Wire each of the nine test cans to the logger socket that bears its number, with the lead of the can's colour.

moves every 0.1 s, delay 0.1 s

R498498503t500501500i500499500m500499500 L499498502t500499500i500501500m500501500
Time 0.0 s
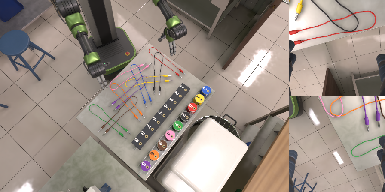C570 R433787387500600500546500411126t500425646i512574647m488574647e406701445 L541795449500600500453500589126t500575645i512426647m488426647e507708504

R498497499498503500500t500509500i500491500m500491500 L501496500499498498500t500491500i500509500m500509500
R497494493494507500500t500512500i500488500m500488500 L506493496497494495500t500488500i500512500m500512500
R497491484489513500500t500511500i500489500m500489500 L512489492494487491500t500489500i500511500m500511500
R495487479485519500500t500510499i500490499m500490499 L519484489491481488500t500489500i500511500m500511500
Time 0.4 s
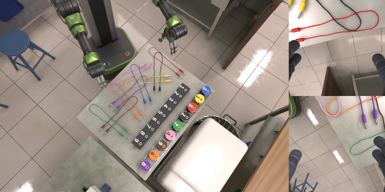C570 R433786385499600497542497409112t500434646i512564647m488564647e406701445 L542794448503600498450503587113t500566646i512436647m488436647e507709505

R494481473481526499500t500511500i500489500m500489500 L525477488489473485500t500489500i500511500m500511500
R491475470478533498500t500511500i500489500m500489500 L531470488486467482500t500489500i500511500m500511500
R489469471477538496500t500512500i500488500m500488500 L531463491484462482500t500489500i500511500m500511500
R487464476477541495500t500511500i500489500m500489500 L529458495483459484500t500489500i500511500m500511500
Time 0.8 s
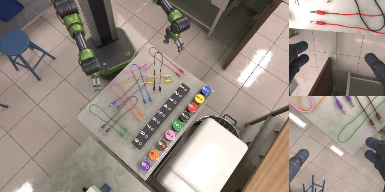C570 R431780374495597475512476404088t500447646i512552647m488552647e402710450 L552786443523597489428525565088t500553646i512448647m488448647e506715510

R484460484479542493500t500511500i500489500m500489500 L523455502482458487500t500489500i500511500m500511500
R482458492482542490500t500511500i500488500m500488500 L518453508482458490500t500489500i500511500m500511500
R481456500484542488500t500512500i500488500m500488500 L511451514481458494500t500489500i500512500m500512500
R481455508486541486500t500512500i500488500m500488500 L504450517481459497500t500488500i500512500m500512500
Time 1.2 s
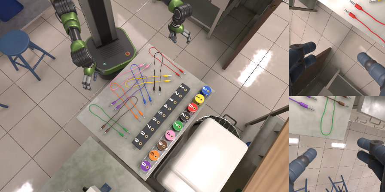C570 R426767368486589457464455418062t500460646i512539647m488539647e396719457 L560770443544589486413545517063t500541646i512460647m488460647e503723518

R481454517489541484500t500508500i500493500m500493500 L497449522480459500500t500488500i500512500m500512500
R482454525491540481500t500513497i500490498m500490498 L491449525480460502500t500493498i500505499m500505499
R483454532493538479500t500504500i500496500m500496500 L485449528479462505500t500479493i500517496m500517496
R485454539495536478500t500513497i500490498m500490498 L478450530478464508500t500493498i500506499m500506499
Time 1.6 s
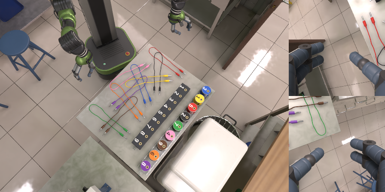C570 R419751374481586453423457452038t500473645i512528646m488528646e390728466 L559753450549586488417543464039t500528645i512472647m488472647e500730527

R486453545497534476500t500524490i500480494m500480494 L472450533478465511500t500482494i500515496m500515496
R489453552498533474500t500498501i500500501m500500501 L466450534478467513500t500509504i500495502m500495502
R491456553500529474500i500506502m500506502 L463453533479471514500
R494462551501524476500 L463459530481476514500t500512504
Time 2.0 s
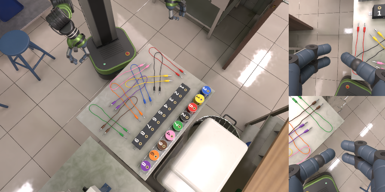C570 R415735389488589456402482489015t500485642i512517645m488517645e385735476 L550736460543589485436519426020t500518643i512481645m488481645e495735536

R496469543502518480500 L468467524484482512500
R498477535502513485500i500502500m500502500 L474476519488487510500
R499485523501508490500 L482484512492492507500
R500492512
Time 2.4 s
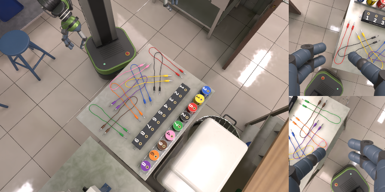C570 R415725403500591458401504510036t500473646i512526647m488526647e381738484 L539725468535591476452496412035t500527645i512475647m488475647e491739542

hold
hold
hold
hold
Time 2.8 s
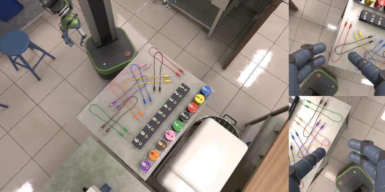C570 R415724405501591458401507512036t500473646i512526647m488526647e381739486 L538724469533591475454493412035t500527645i512475647m488475647e491739543

R498499502 L499499502
R498499503 L499499503
L499499503
hold
hold
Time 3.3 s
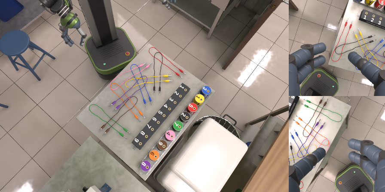C570 R414724405501591458401507512036t500473646i512526647m488526647e381739486 L538724469534591475454493412035t500527645i512475647m488475647e491739543

hold
R499500501 L499500501
R499503501e501503499 L499503501e501503499
R499507501e501507499 L499507501e501507499
R499512501e501513498 L499512501e501513498
R500516501e501517498 L500516501e501517498
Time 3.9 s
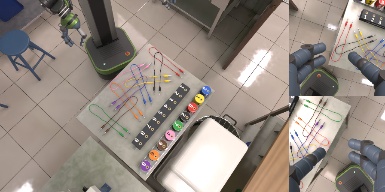C570 R414725405501591458401507512036t500473646i512526647m488526647e381740486 L538725469533591475454493412035t500527645i512475647m488475647e490740543

R500520501e501521498 L500520501e501521498
R500525501e500524500 L500524501e500524500
R499529501e500526502 L499529501e498526502
R499531502e499527504 L499531502e497527503
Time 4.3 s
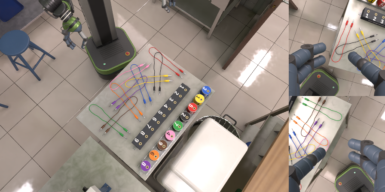C570 R415732405501591458401507512036t500473646i512526647m488526647e381747486 L538732469533591475454493412035t500527645i512475647m488475647e491747543

R499529502e500527502 L499529502e499527501
R499527501e500527500 L500527501e500527500
R499526501e501526498 L500526501e501526499
R500526501e501526498 L500526501e501526499
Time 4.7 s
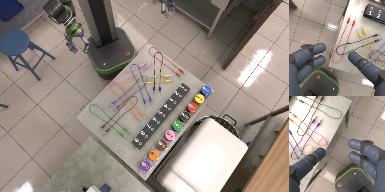C570 R414742405501591458401507512036t500473646i512526647m488526647e380756487 L538742470533591475454493412035t500527645i512475647m488475647e490756544

R500526501e501526499 L499526501e501526499
R500526501e501526499 L499526501e500526499
R499525501e501526498 L499525501e501526499
R499526501e500526499 L499526501e501526499
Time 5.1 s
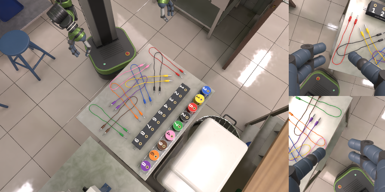C570 R415752405501591458401507512036t500473646i512526647m488526647e380765487 L538752470533591475454493412035t500527645i512475647m488475647e490765544

R499525501e501526498 L500525501e501526499
R499526501e500526499 L500527501e500526499
R499526501e501526499 L500526501e501526499
R500526501e501526499 L499525501e501526499
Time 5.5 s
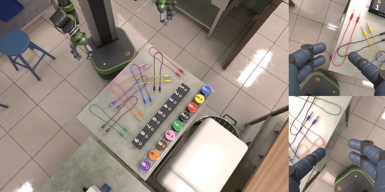C570 R414761405501591458401507512036t500473646i512526647m488526647e380775487 L538761470534591475454493412035t500527645i512475647m488475647e490775544

R500526501e501526499 L499526501e500526499
R500526501e501526499 L499526501e500526499
R499525501e501526498 L499526501e501526499
R499526501e500527499 L500526501e501526499
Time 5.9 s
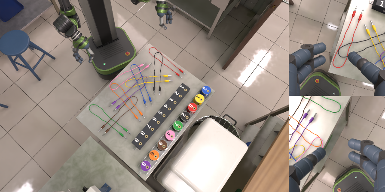C570 R414770405501591458401507512036t500473646i512526647m488526647e380784487 L538770470533591475454493412035t500527645i512475647m488475647e490784544

R499525501e501526498 L500525501e501526498
R500527501e500526499 L500526501e501526499
R500527501e500526500 L499527501e500526500
R500526501e501526499 L499526501e500526499
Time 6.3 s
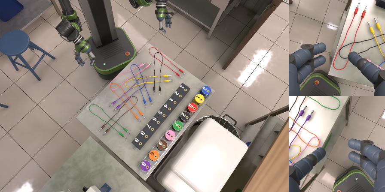C570 R414779405501591458401507512036t500473646i512526647m488526647e380793487 L538779470533591475454493412035t500527645i512475647m488475647e490793544

R499525501e501526499 L499525501e501526499
R499525501e501526498 L500525501e501526498
R499526501e500527499 L500526501e500527499
R499527501e500527500 L500527501e500527500
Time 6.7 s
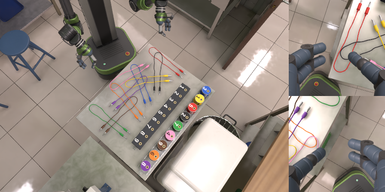C570 R414788405501591458401507512036t500473646i512526647m488526647e380802487 L538788470533591475454493412035t500527645i512475647m488475647e490802544

R500526501e501526499 L499526501e500526499
R500526501e501526499 L499526501e500526499
R500526501e501526499 L499526501e500526499
R499526501e500526499 L500526501e500526499
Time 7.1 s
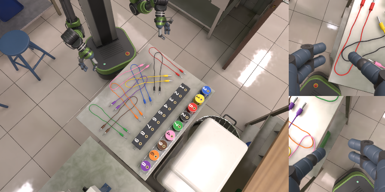C570 R414797405501591458401507512036t500473646i512526647m488526647e380811487 L538797470533591475454493412035t500527645i512475647m488475647e490811544

R499526501e500526499 L500526501e501526499
R499524501e501526497 L500524501e502526498
R500520501e502525494 L499520501e504525495
R500516501e502521494 L499516501e503521495
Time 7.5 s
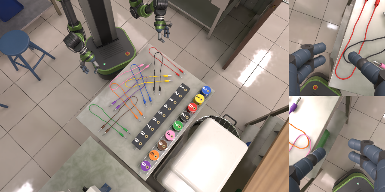C570 R414806405501591458401507512036t500473646i512526647m488526647e380820487 L538806470533591475454493412035t500527645i512475647m488475647e490820544

R500512501e501514496 L499511501e502514497
Re501508499 L500507501e501507499
hold
hold
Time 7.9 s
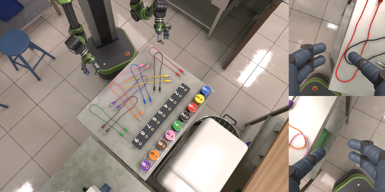C570 R414811405501591458401507512036t500473646i512526647m488526647e381826485 L538811470534591475454493412035t500527645i512475647m488475647e491826543

hold
hold
B503496503
B510490507
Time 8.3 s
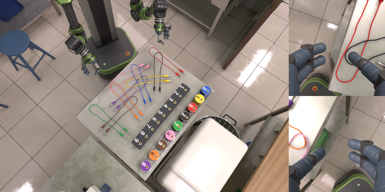C570 R415811405501591458401507512036t500473646i512526647m488526647e381826486 L538811470533591475454493412035t500527645i512475647m488475647e491826543

B517482513
B524475518
B530469523
R498501499 B536464527
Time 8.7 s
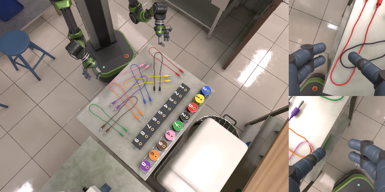C570 R417811397503591458401507509036t500473646i512526647m488526647e381826476 L538811466534591476457493410035t500527645i512475647m488475647e488826537

B540460530
B544456533
B547453535
B549451537
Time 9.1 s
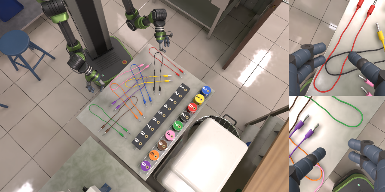C570 R425811375506591459400507500036t500473646i512526647m488526647e381826450 L539811454536591479465493407035t500527645i512475647m488475647e483826521

B549451537
B549452537
B547453535
B545456534
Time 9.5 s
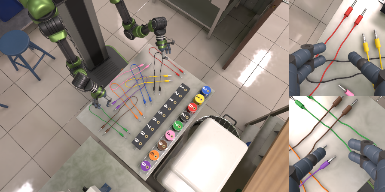C570 R438811346512591460401507488036t500473646i512526647m488526647e386826419 L542811438539591484477493403035t500527645i512475647m488475647e479826501

B541459531
B536464527
B530469523
B524475519
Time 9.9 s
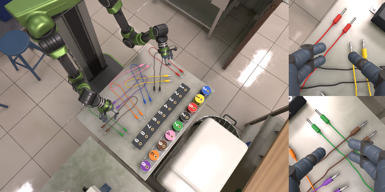C570 R451811326515591461402507479036t500473646i512526647m488526647e392826393 L546811427540591488486493401035t500527645i512475647m488475647e477826483

B518481514
B511489508
hold
hold
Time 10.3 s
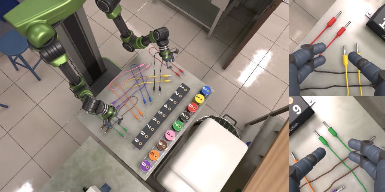C570 R456811318516591462403507475036t500473646i512526647m488526647e396826381 L547811423540591489489493401035t500527645i512475647m488475647e477826475

hold
hold
hold
hold
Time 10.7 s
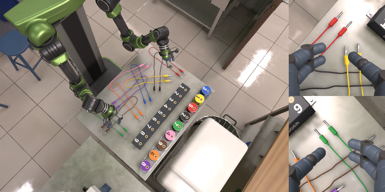C570 R456811319516591461403507476036t500473646i512526647m488526647e396826382 L548811424540591489489493401035t500527645i512475647m488475647e477826475

hold
hold
hold
R499498501 L499498501
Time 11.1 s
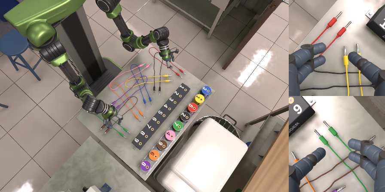C570 R456811319516591461403507476036t500473646i512526647m488526647e396826381 L548811423540591489489493401035t500527645i512475647m488475647e477826475

R499493500e500493500 L499493500e501493500
R500485500e500485500 L500485500e500485500
R500477500e500477500 L500477500e500477500
R499471501e502473498 L499471501e502473499
